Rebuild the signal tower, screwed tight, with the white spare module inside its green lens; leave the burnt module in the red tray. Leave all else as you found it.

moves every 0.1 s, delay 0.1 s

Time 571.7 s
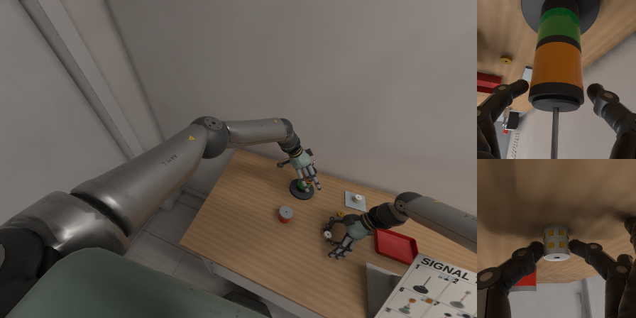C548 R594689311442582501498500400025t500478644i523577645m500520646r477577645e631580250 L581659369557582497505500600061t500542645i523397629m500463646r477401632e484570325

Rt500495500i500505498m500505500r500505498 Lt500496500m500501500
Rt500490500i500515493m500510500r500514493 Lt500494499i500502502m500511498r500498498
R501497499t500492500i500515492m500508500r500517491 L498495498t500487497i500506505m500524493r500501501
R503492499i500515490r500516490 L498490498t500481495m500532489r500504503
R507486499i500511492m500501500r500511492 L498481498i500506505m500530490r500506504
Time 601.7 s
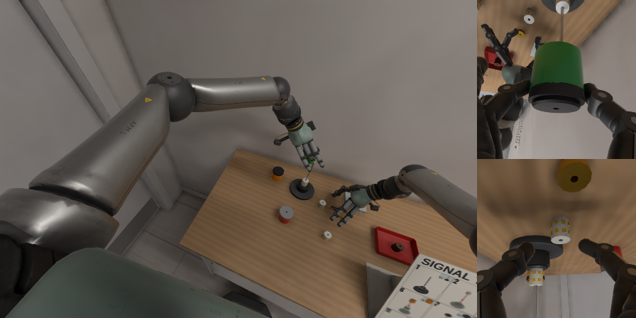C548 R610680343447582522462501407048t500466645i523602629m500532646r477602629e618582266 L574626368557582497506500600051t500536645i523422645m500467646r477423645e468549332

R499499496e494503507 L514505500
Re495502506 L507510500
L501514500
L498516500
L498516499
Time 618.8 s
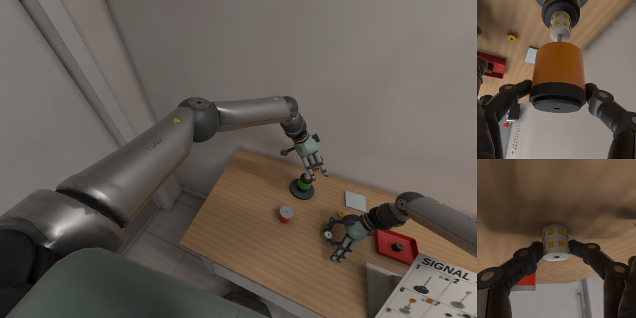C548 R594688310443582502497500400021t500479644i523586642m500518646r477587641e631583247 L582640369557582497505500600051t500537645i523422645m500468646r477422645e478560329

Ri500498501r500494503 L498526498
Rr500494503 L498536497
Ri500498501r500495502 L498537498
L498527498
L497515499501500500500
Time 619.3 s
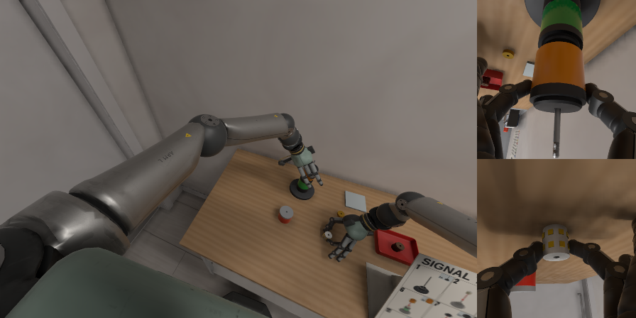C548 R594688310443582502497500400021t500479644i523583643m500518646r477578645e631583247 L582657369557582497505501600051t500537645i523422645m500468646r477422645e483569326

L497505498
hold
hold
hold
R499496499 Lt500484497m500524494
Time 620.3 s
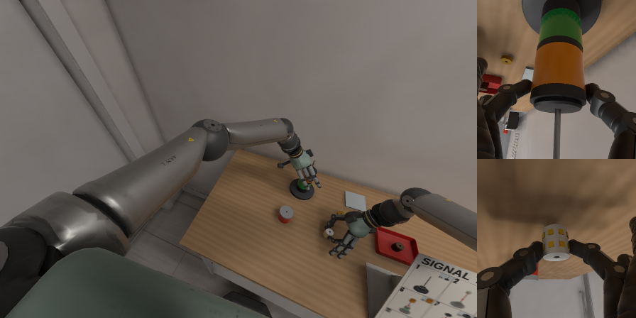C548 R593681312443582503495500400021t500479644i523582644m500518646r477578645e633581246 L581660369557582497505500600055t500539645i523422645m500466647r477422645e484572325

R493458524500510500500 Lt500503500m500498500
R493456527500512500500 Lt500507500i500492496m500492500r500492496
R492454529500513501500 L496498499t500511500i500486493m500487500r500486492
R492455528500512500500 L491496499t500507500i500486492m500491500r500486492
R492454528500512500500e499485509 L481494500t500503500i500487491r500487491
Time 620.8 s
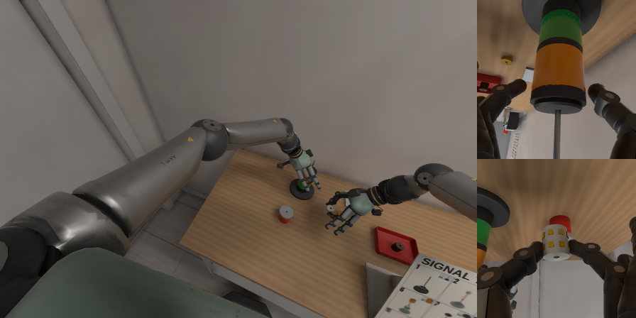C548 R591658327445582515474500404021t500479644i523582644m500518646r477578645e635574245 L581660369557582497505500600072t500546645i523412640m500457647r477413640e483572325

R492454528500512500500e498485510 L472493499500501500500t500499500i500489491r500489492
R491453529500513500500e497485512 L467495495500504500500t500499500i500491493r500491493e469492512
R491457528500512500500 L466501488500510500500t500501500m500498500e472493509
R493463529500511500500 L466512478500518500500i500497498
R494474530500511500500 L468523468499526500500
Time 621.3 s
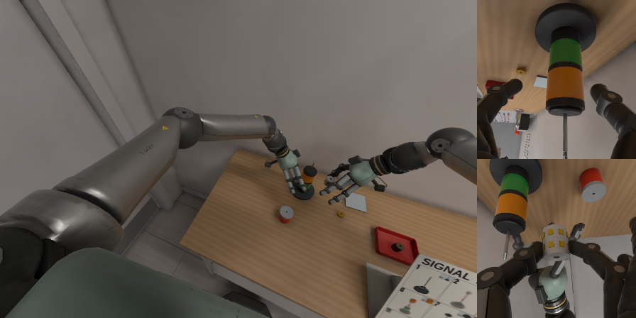C548 R588634343450582527452500412021t500479644i523582644m500518646r477578645e635566249 L566659366556582492516499599075t500547645i523398630m500454647r477399630e467568332

R492485532501510500500 L469527462499531500500r500499499
R492496532500509500500 L470528462500531500500
R492500532500508500500 L472526464500528500500
R492500531501507500500 L476522469500525500500
R493500525501506500500 L483515478500517500500
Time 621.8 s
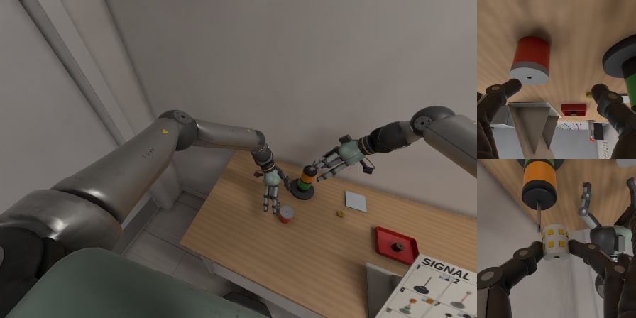C548 R584630361455582535438499422021t500479644i523582644m500518646r477578645e628564261 L549674346544582463565500576077t500548645i523397629m500454647r477398629e464570332

R495500516501504499500 L491507489500509501500
R497500508501503499500 L496502494
hold
R499499498500500500500
hold
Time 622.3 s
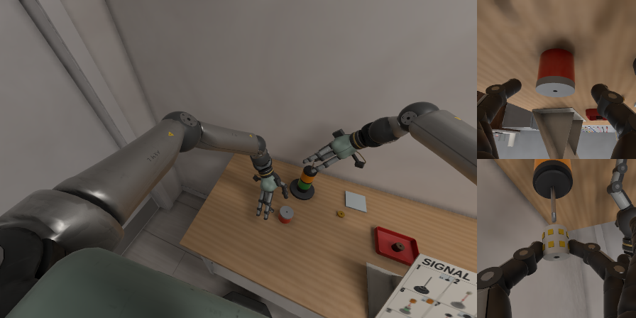C548 R583630368457582539433500426021t500479644i523582644m500518646r477578645e624565266 L546677341538582458574500567077t500548645i523397629m500454647r477398629e466570331

hold
R499499499
hold
L500499499
hold
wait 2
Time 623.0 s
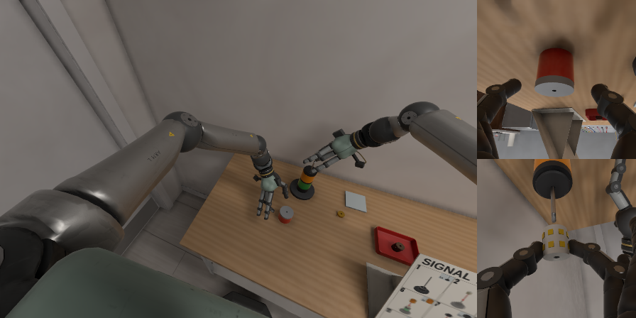C548 R583630368457582538434500425021t500479644i523582644m500518646r477578645e624564267 L546677341538582458574500567077t500548645i523397629m500454647r477398629e467571331

R499501499 L501502496t500497500m500503500
R498503500499500500500 L505506491m500504500
R498505500 L510510486t500491500i500502502m500514499r500504503
R499506500499500500500 L513513484t500499500i500500499m500502500r500499500
R499506499 L512513485t500496500i500500499m500506500r500499500
R499505499 L509509487t500499500m500501500r500498498
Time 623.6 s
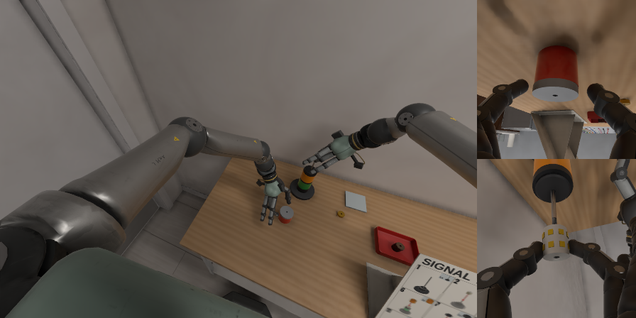C548 R583633369457582537434499425021t500479644i523582644m500518646r477578645e623565268 L551681336538582458574500567063t500543645i523399630m500462646r477400631e470574329

R499503499 L505505492t500495500m500506500
R498501499 Lt500493500m500508500
L499500498t500490500m500510500
Lt500488500m500511500
Lt500494499i500497497m500510498r500497497
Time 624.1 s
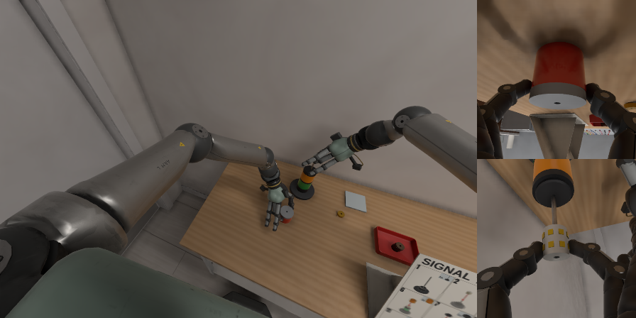C548 R583634369457582537434499425021t500479644i523582644m500518646r477578645e622566268 L554685333538582458574500567054t500539645i523402633m500467647r477402633e473577328

Lt500488497i500499500m500522493r500499500
R499500498 Lt500482495i500503502m500532489r500503502
R498505498 Lt500481495i500505504m500530490r500505504
R498512498 Lt500479495i500506505m500530490r500506505
R499522499 Li500507505r500507505
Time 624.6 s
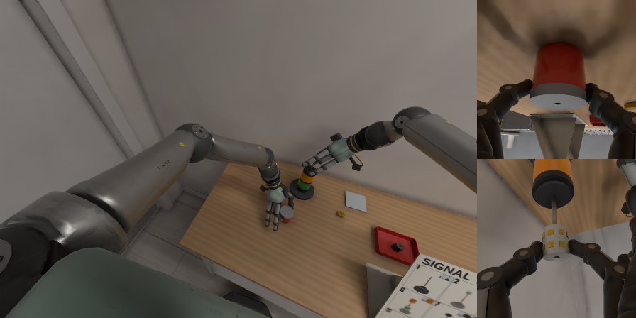C548 R583636369457582537434499425021t500479644i523582644m500518646r477578645e622567268 L554685333538582458574500567051t500537645i523405635m500469646r477405635e473577328

R499527499 Li500505503m500531490r500505503
R499522499
R499515498t500514495i500499500m500479491 Li500504502r500504502
R499507498t500505499m500492498 L499497499i500506503r500506503
R498503498t500499500i500501500m500500501 L499496499
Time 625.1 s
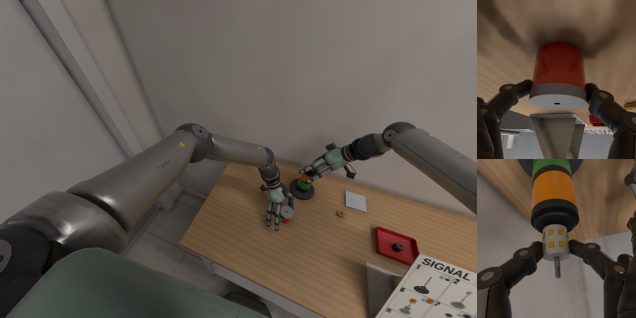C548 R583647369457582537434499425021t500479644i523581644m500518646r477578645e620572268 L554685333538582458574500567051t500537645i523412640m500468646r477412640e473577328

Ri500501500m500501500 L498493499i500506503r500506503
L498490499i500505503r500505503
Rt500499500m500500499 L500485500500499499500
Rt500497500m500502500 L501480502500498499500
R499498498t500492500i500507496m500508500r500508496 L503474505500495500500
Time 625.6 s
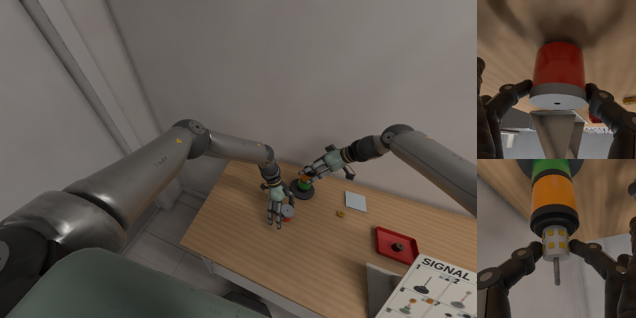C548 R583648369457582537434499425026t500477644i523582644m500520647r477578645e620573268 L554681333539582458574500568051t500537645i523420645m500468646r477420645e471574329

R501497497t500490500i500511493m500510500r500514493 L505469507499492500500
R508495492t500494500i500511493m500507500r500514492 L506465510500490500500
R514494486i500511493r500513491 L508463510500489500500
R520495480499500499500i500510492r500512491 L508463510500489500500
R524499477499498497500t500498500i500507494m500502500 L508463510500490500500e495481503
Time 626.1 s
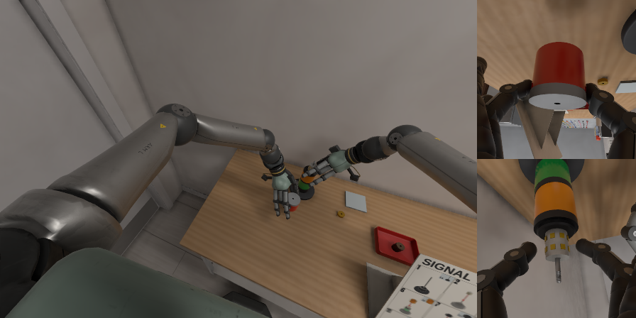C548 R587647365457582537433499425043t500469645i523594636m500529647r477592637e623572265 L558664338545582465562500579051t500537645i523421645m500468646r477421645e464565333

R526511475497495492500m500503500 L508463511500489500500
R525524474495493487500t500498500i500503498r500503498 L508464511500489500500
R524534473493490484500 L507464511499489499500
R524539473492489482500i500504496 L507463511499490499500
R524541472491488482500i500504497 L507463511500489500500
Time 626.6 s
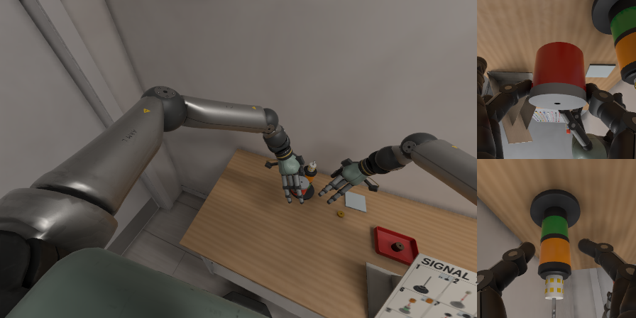C548 R601657352469591527442504418047t500467645i523599633m500532647r477603629e627570261 L563644345551582474544500590051t500537645i523421645m500469646r477421645e459556335

R525541472490488483500 L508463510500489500500
R523539473490488484500 L509467511500490500500
R521534476491489486500 L509474512500491500500
R515525482493492490500 L511484515500492500500
R508515489495495493500 L513492518501492500500
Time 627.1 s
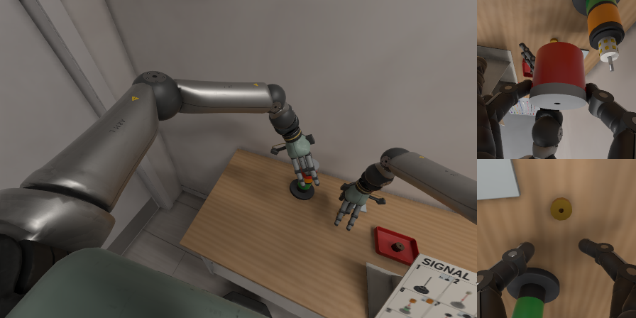C548 R615679337494600505464503407048t500467645i523602629m500532647r477603629e621574267 L568626352555582485526501597051t500537645i523421645m500469646r477421645e459548334

R503506495 L514498518501493500500
L513500518500494499500
L513500518500494499500
L513501518500493500500
L512503516500494500500
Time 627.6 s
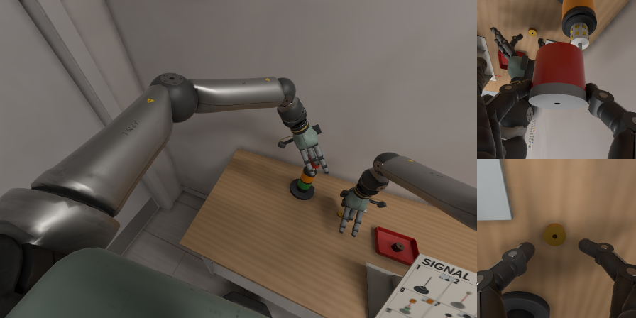C548 R618684334500600500468500405048t500467645i523602629m500532647r477603629e619575269 L577625363557582492513500599051t500537645i523421645m500469646r477421645e469549332

L510505513501495500500
L505509508501497500500
L500513503
L498516500
L498516499
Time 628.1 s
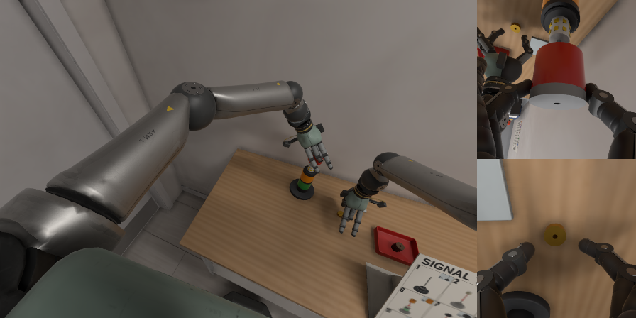C548 R617684334500600500468500405048t500467645i523602629m500532647r477603629e618575269 L582630369557582496506500600051t500537645i523421645m500469646r477421645e477553330

L498513499
L498510499
L499505498
L498501498
hold
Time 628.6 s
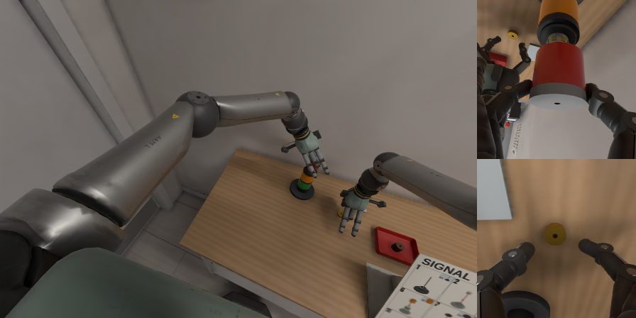C548 R618684334500600500468500405048t500467645i523602629m500532647r477603629e619575269 L582637369557582497506500600051t500537645i523421645m500469646r477421645e479557329

hold
hold
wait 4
R498502499t500503500m500496500 L498500498
R499505499t500502500m500496499 L499502497
R499509499t500508499i500497503m500487497r500498502 L499504497
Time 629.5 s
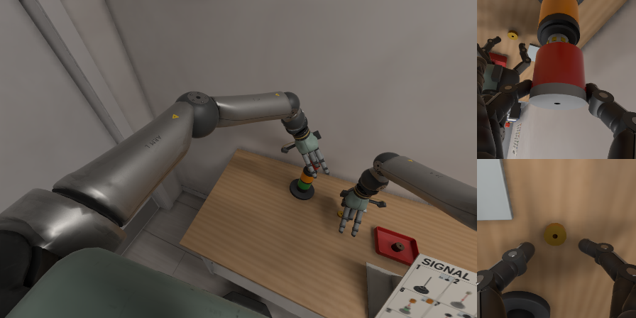C548 R617684334500600500468500405047t500467645i523602629m500531647r477603629e618576269 L582637369557582497506500600051t500537645i523421645m500469646r477421645e478557329

R499512500t500502500i500501500m500498500r500500499 L499504498
R499512499t500505499i500499500m500494499r500499500 L499504498
R499509499500501500500t500510498i500497502m500487497r500497502 L498504498
R498504499t500502501i500501499m500499501r500503497
R498501498t500503501m500504502 L498500499
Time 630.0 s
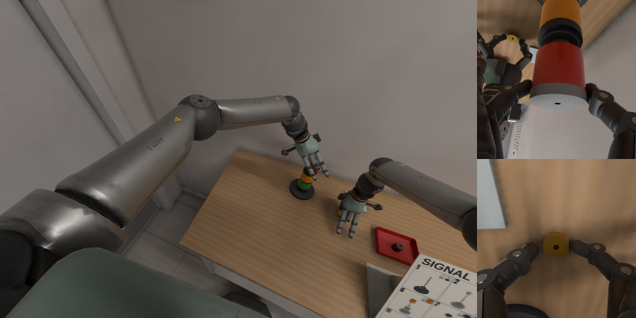C548 R618690334500600500467500405029t500474644i523599633m500520645r477598634e615579270 L582640368557582497506500600051t500537645i523421645m500469646r477421645e479559329

R498500498t500502500m500497500r500506495
Rt500510497i500501499m500484495r500502499
Rt500518493i500496503m500472488r500497502 L498499499
Ri500494505r500493505
Rt500518493i500494504m500475489r500494505
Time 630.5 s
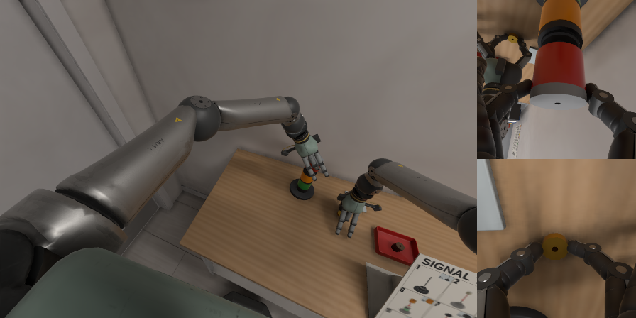C548 R618691334500600500467500406024t500477644i523597634m500518645r477598633e615580271 L582641369557582497506500600051t500537645i523421645m500469646r477421645e479559329

Rt500518494i500496503r500493505
Rr500493504
Ri500496503r500494504
R498498498i500498501r500494504
Rr500493504
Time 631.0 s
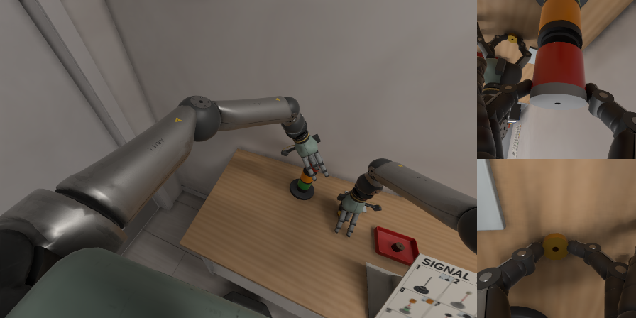C548 R618691334500600500467500406023t500478644i523590639m500518645r477588640e615580271 L582641369557582497506500600051t500537645i523421645m500469646r477421645e479559329

Rr500496502
R499498499
Rr500498501 L497503498
L497512499
L497515499
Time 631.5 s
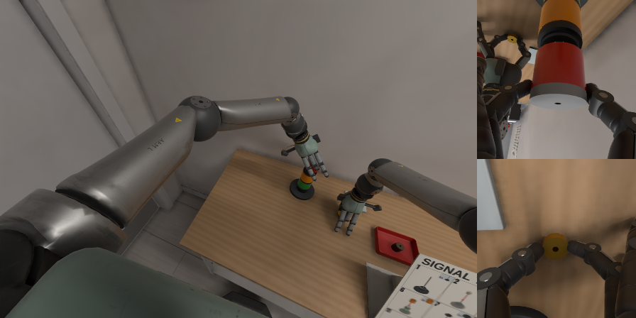C548 R618691334500600500467500406023t500478644i523585643m500518645r477583643e615580271 L582641369557582497506500600051t500537645i523421645m500469646r477421645e479560329

L498509498
L498503499
hold
hold
hold
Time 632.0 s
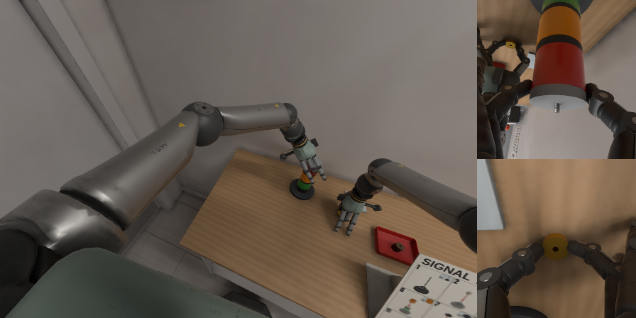C548 R618691334500600500467500406023t500478644i523584643m500518645r477581644e615580271 L582646369557582497506500600051t500537645i523421645m500468646r477421645e480563328

R498495499 Lt500484497i500499499m500524493r500499499
R498491499 Lt500495499i500500499m500508498r500500499
R498484499500497499500e502489502 Lt500501500i500500501m500500501r500500501
R497477500500493500500e503484504 Li500500501m500499500r500500501
R495467503500486500500 Lt500501500
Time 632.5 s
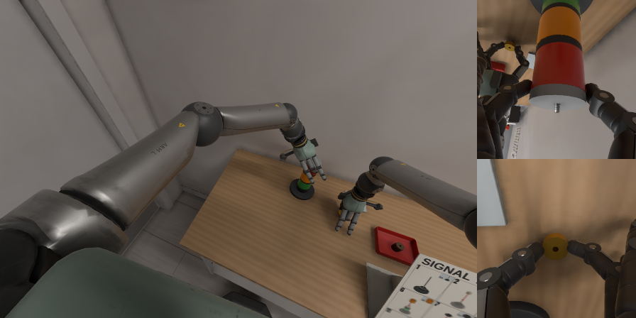C548 R617688334500600500469500405023t500478644i523584643m500518645r477581644e617577270 L582646369557582497506500600053t500538645i523420645m500467647r477420645e480563328

R493460504500478500500 Li500499499r500499499
R491455506500472500500 L498499498t500503500i500498499m500498500r500498499
R491453506499469500500 Lt500507500i500487493m500492500r500487493
R490452506499468499500 L495498499t500512500i500482489m500488500r500482489
R490452507500469500500 L490496499t500508500i500480486m500491500r500480486
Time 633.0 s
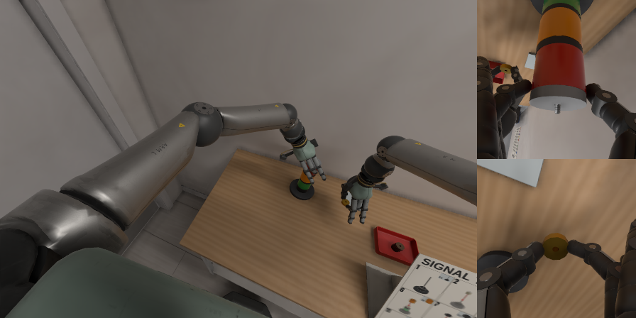C548 R614667337500600500512500401023t500478644i523584643m500518645r477581644e620563270 L582646369557582497506500600060t500541645i523420646m500464647r477420646e480563328

R490452506500469500500 L481494499t500504500
R490453507499469500500 L474493499500499499500t500499500
R488455509499468500500e485465511 L472497499500497498500e468498509
R485460511500467500500e482466512 L475505498500495496500t500501500m500498500e468505507
R479471517500466499500 L484520494500490493500t500501500e470522503
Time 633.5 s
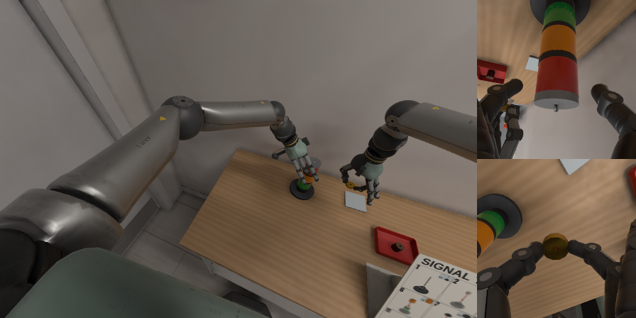C548 R609641342500600500566500425023t500478644i523584643m500518645r477581644e618545272 L572644369558581498503500600075t500548645i523404635m500455647r477404635e467561333

R473484523500464499500 L494533491500485489500e471537498
R468493528499463500500 L499540490501482487500
R466497531500463500500 L501541491503482487500i500496497r500496497
R464498531501462500500 L502541491504482487500
R465499529500463499500 L501541490504482488500i500496497r500496497
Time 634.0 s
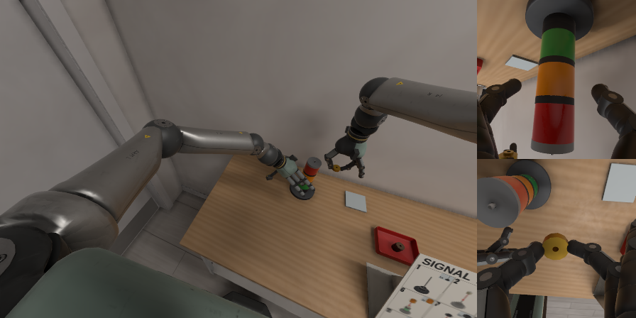C548 R595633356500600500599500484023t500478644i523584643m500518645r477581644e601537284 L569661365570569517477500597077t500548645i523403634m500454647r477403634e452579331

R472499523500470499500 L501533491504485490500i500496496r500496496
R479500517501478500500 L501524492504489493500
R490501508501488500500 L501512495503494496500i500497497r500497497
R498501501 Li500497498r500497498
R501500498
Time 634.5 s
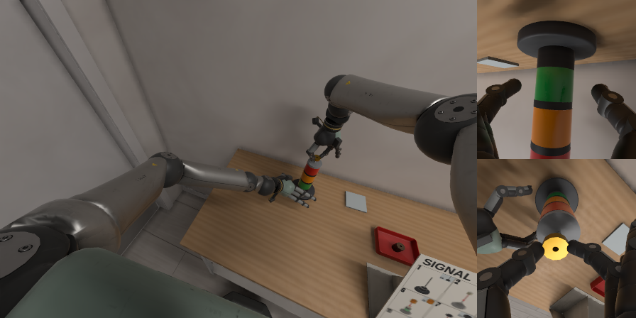C548 R583634368500600500594500533023t500478644i523584643m500518645r477581644e581541293 L570677362574556538454500589077t500548645i523401632m500454647r477401632e452598323

R501500497500500500500 Li500497497r500497497
hold
R499499497 Lr500499499
hold
hold
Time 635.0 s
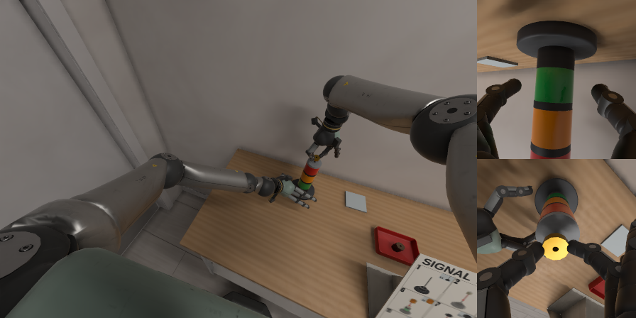C548 R582634368500600500594500534023t500478644i523584643m500518645r477581644e580541293 L570677362574556538454500589077t500548645i523398629m500454647r477398629e451598323

R501499497
R502500496 L501499499
hold
hold
hold
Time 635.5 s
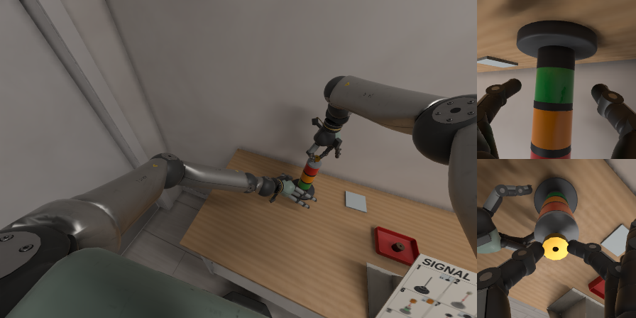C548 R583634368500600500594500534023t500478644i523584643m500518645r477581644e581541293 L570677362574556538454500589077t500548645i523397629m500454647r477397629e451598323

R499501498 L504502501t500498500m500503500
R500503499 L509506503
R500505499 L516511506t500492500i500503503m500512499r500503503
R501506498 L521515510t500498500i500500501m500502500r500499500
R501505497 L520514509t500497500m500505500r500501500
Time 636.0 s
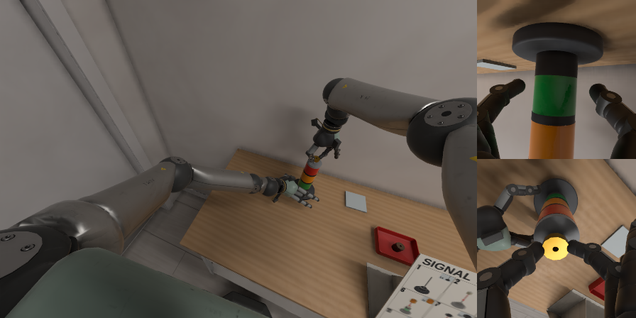C548 R583636369500600500594500534023t500478644i523584643m500518645r477581644e580542294 L576681365574556538454500589067t500545645i523398630m500460646r477398630e457600321

R500503497 L515510506m500501500r500499499
R499501497 L508505503t500496500m500506500r500499499
L503501501t500492500m500508500
L500500500t500490500m500510500
Lt500488500m500511500
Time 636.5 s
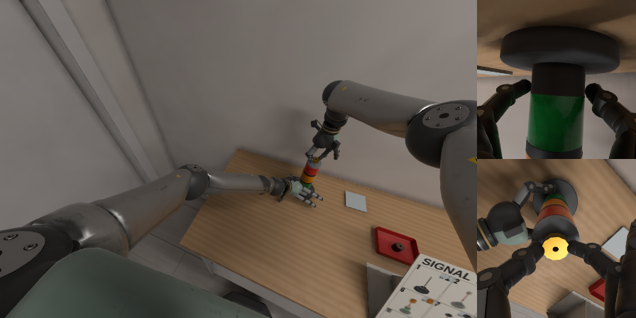C548 R583638369500600500594500534023t500478644i523584643m500519646r477581644e580543294 L582686368574556538454500589056t500540645i523399631m500466647r477400631e469603317

Lt500499500m500502500
Lt500494499i500501500m500513497r500499499
R499499497500504500500 Lt500486497i500503503m500525493r500502502
R499500497501523500500 Lt500480495i500506505m500532489r500506505
R499500497501544501500 Li500506505m500530490r500507506
R499499497500554501500 Lt500479495i500506505m500532490r500507505
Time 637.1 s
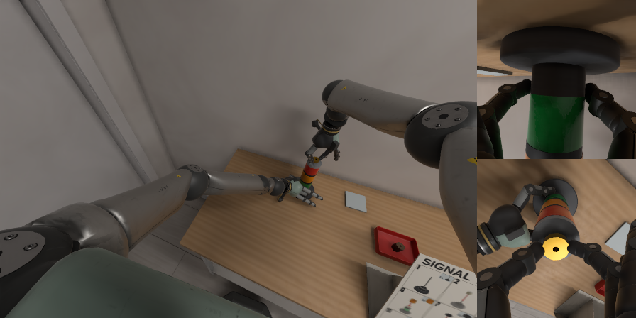C548 R583638369500600500598500519023t500478644i523584643m500519646r477581644e580544294 L582686368574556538454500589052t500537645i523403634m500468646r477402633e469603317

R499500497500555500500 Lt500480495i500505504r500505504
R499500497500555500500e489512503 Li500504503r500505503
R500500497501556500500e493508501 Lr500505503
R500500497501555500500e496505501
R500500497501555501500e496505501 Lr500504502
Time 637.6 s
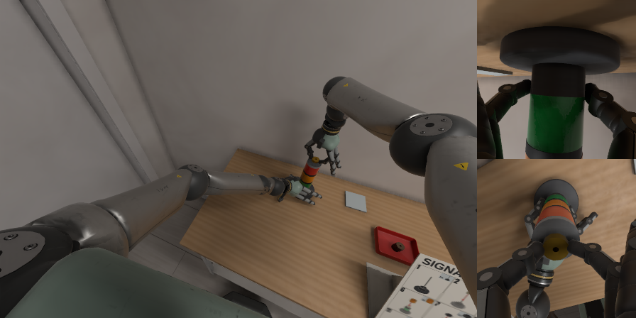C548 R583638369500600500566500425023t500478644i523584643m500519646r477581644e578550295 L582686368574556538454500589051t500537645i523410639m500468646r477412640e469603317

R500500497500555501500e494503501 Lr500504502
R500500497500556500500e494502501 Lr500504502
R500499497500555500500e494504501 Lr500504502
R500500497501555500500e497505501
R500500497501556500500e498503501 Lr500504502
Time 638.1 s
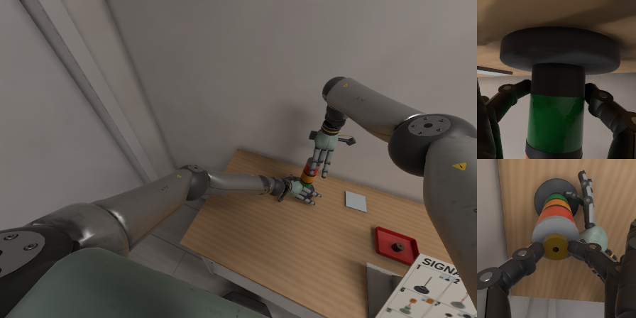C548 R583638369500600500467499406023t500478644i523584643m500519646r477581644e577550295 L582686368574556538454500589051t500536645i523410640m500468646r477417643e469603317

R501500497501555500500t500516494m500473488e496504501
R501500497500555500500e494502501
R501500497500555500500e494502501
R501500497501555500500e496506501
R501500496501555500500e498504500
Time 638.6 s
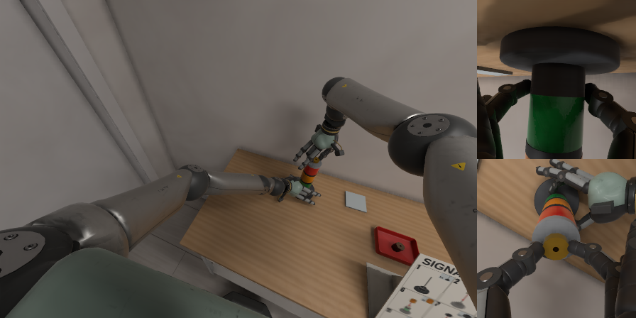C548 R583638369500600500402500482023t500478644i523584643m500519646r477581644e577549295 L582686368574556538454500589051t500536645i523410640m500467646r477421645e469603317

R501500496500556501500e497501501
R501500496500555500500e494503501
R500500496500556500500e495504501
R500500496501555500500e498504501
R500500496501555500500e497505502
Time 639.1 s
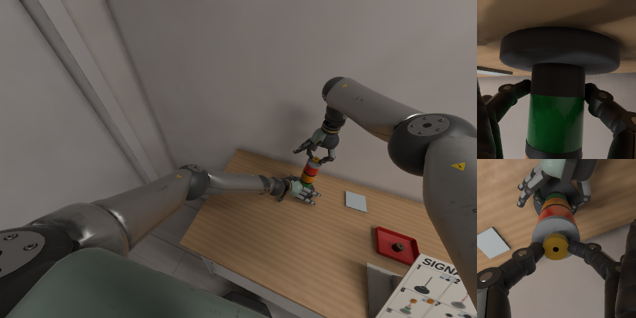C548 R583638369500600500436500577023t500478644i523584643m500519646r477581644e577549295 L582685368574556538454500589051t500536645i523410640m500467646r477421645e469603317

R500500496500556501500e494504501
R500500496500556501500e495503501
R500500496501556500500e497505501
R499500496501556500500e494509502
R499500496500555501500t500513496i500503498m500480492e486513503
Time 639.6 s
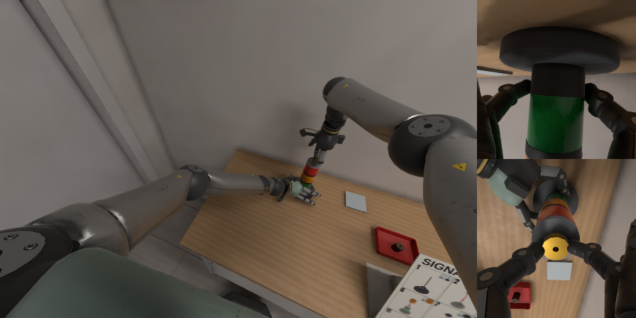C548 R583638369500600500536500593023t500478644i523584643m500519646r477581644e578550295 L582686368574556538454500589051t500536645i523410640m500467646r477421645e469603316

R499500496500556501500t500504499i500501499m500493498
R499500496500551500500t500499500i500501500m500500501
R499500496500531500500m500501500
R498500496501511499500i500502499m500501500
R499499496t500500499
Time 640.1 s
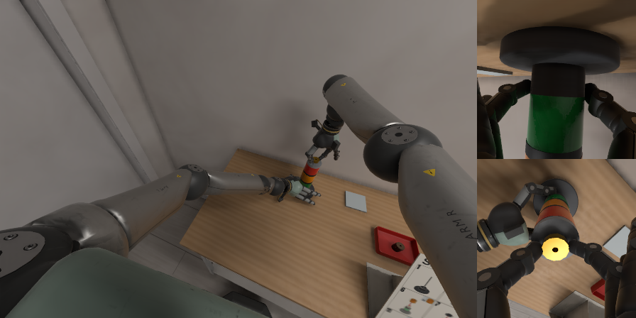C548 R583638369500600499596501529027t500476644i523584643m500520646r477581644e570556296 L582685368574556538454500589051t500536645i523410640m500467646r477421645e469603317

R499498496500500500500t500497500i500504498m500504500r500504498
Rt500496500m500505500
Rm500504500
R499499495t500499500i500506496r500506496
Ri500509493r500511493
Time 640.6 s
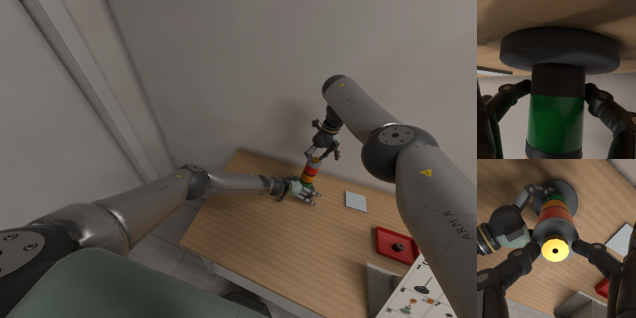C548 R583638369500600500596500528034t500473644i523586642m500525646r477584643e569556296 L582685368574556538454500589051t500536645i523410640m500467646r477421645e469603317

Ri500507495m500501500r500512492 L498499499
Ri500510492r500511492
Ri500510492r500508494 L498499500
Ri500508494r500506495
hold
